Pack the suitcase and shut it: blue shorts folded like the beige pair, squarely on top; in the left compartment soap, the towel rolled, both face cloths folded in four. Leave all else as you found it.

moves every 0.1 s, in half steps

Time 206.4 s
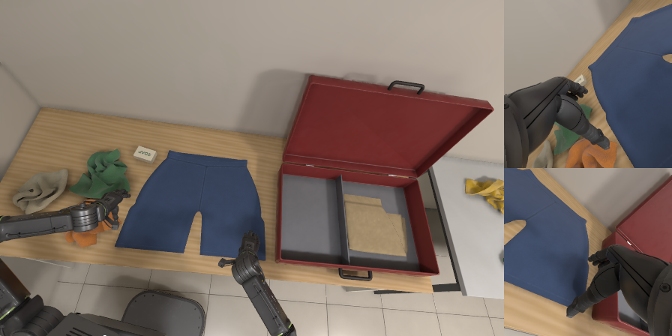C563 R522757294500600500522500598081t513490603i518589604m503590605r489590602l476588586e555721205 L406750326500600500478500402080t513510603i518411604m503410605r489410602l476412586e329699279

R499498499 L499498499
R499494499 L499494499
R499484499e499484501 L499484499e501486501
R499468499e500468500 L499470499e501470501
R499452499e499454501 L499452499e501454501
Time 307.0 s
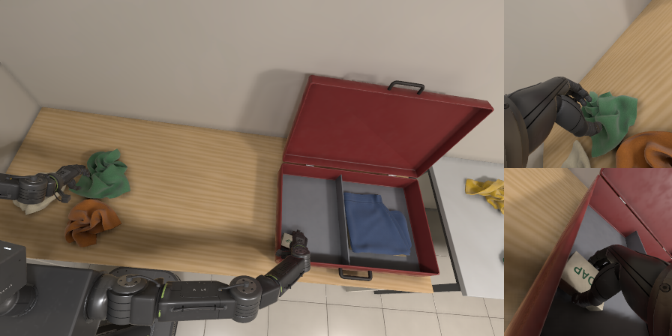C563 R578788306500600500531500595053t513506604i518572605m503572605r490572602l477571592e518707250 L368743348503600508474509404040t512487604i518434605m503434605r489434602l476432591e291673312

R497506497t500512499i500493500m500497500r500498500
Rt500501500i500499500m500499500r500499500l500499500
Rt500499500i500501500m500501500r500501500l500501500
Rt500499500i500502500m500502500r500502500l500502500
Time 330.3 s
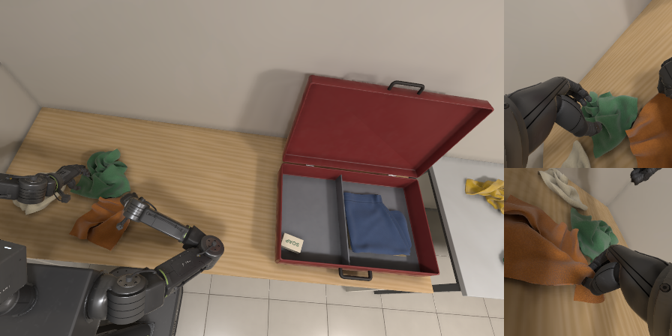C563 R407778335499600500431500573001t512536602i514550605m504549604r489544602l476546592e489749287 L368743348503600508474509404040t512487604i518434605m503434605r489434602l476432591e290674312

R569478516501518499500m500492497
R569478516501518499500
R569478516500518500500
R569478516500518500500
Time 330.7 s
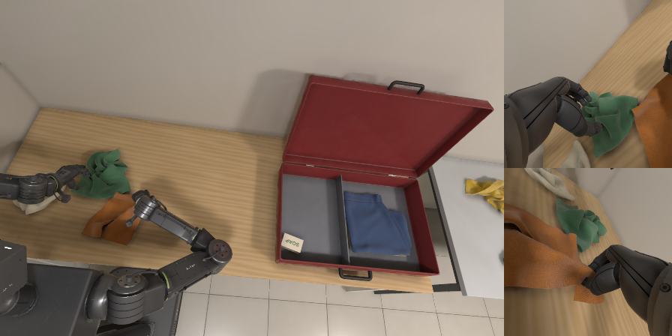C563 R418775338499600500439499579001t511536602i514550605m503550605r489544602l476546592e496744283 L368743348503600508474509404040t512487604i518434605m503434605r489434602l476432591e290674312

R569478516500518500500
R567478517500518500500
R559480514500516500500
R541486509
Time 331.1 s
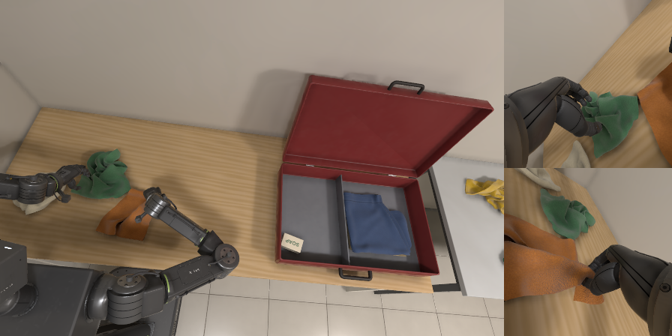C563 R429771340499600500447499585001t511536602i514550605m503550605r489544602l476546592e502739278 L368743348503600508474509404040t512487604i518434605m503434605r489434602l476432591e290674312

hold
hold
hold
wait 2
R515504502500492500500 L515510502500502500500t500504500i500495500m500495500r500495500l501496500
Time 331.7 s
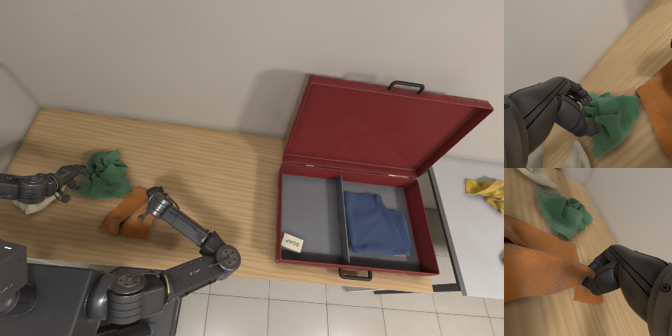C563 R430771341499600500448500585001t511536602i514550605m503550605r489544602l476546592e503738277 L368743348503600508474509404040t512487604i518434605m503434605r489434602l476432591e291673312

R531510507500484500500 L531520504499504501500t500510500i500490500m500490500r500490500l500490499
R545514510500476500500 L545530508496506501500t500511500i500489500m500489500r500489500l500490499
R552516512500474500500 L551534508496506501500i500492500
R552516512501474499500 L552534509496506501500e554510540
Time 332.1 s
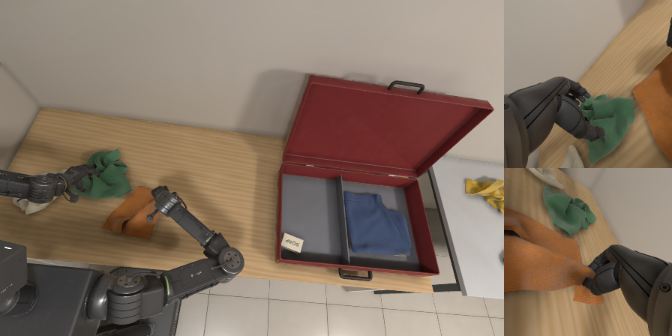C563 R436773342500600500439500579001t511536602i514550605m503550605r489544602l476546592e507734274 L374748349502600506472507404061t512497604i518424605m503424605r489423602l476421590e297675317

R551516511501474499500 L549532509497506500500e554512538
R551516511500474500500 L549532509497506500500e554514535
R551516511500472500500 L549532509499508501500e552518533
R551516511500474500500 L549534509499508501500e554522532
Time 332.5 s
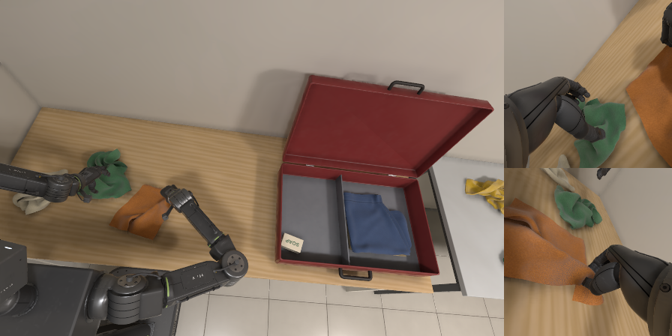C563 R445776344500600500428500569001t512536602i514550605m503549605r489544602l476546592e509730272 L382753351501600504468504405063t512499604i518422605m503423605r489422602l476421590e306677323

R549516512500474500500 L549534509497508500500e554522529
R551516511500474500500 L549534509497506500500
R549516512500472500500 L549534509497506500500
R549514512501472499500 L549532509497506500500
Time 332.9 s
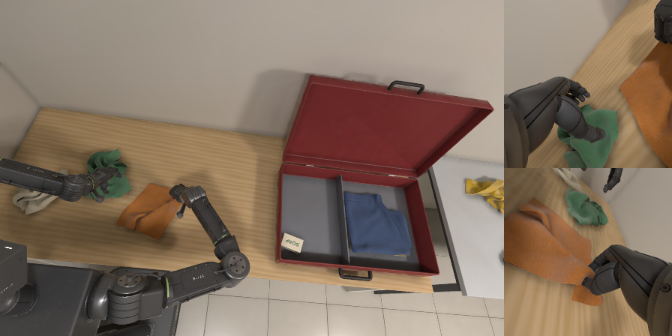C563 R453779346500600500418500557001t512536602i514550605m503549605r489544602l476546592e510728271 L391759353501600502465503407063t512499604i518422605m503423605r489422602l476421590e314680328

R548514510501472499500 L549534509497506500500
R549514509501474499500 L549534509497506500500
R546514509500474500500 L545532508499506501500
R534510507500482500500 L532522506499506501500
